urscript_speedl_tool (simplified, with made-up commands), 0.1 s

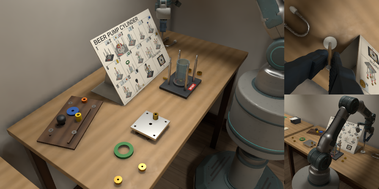R 108 545 1240, 0 100 0, -14 0 -99, 9. Base. Camera 695, 0 62 78, 100 0 0

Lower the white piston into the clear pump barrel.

speedl(in_tool([0.005, 0.009, -0.064, 0.00, 0.00, 0.00]), a=5)
rq_move(238)
set_base([0.000, 0.000, 0.00])
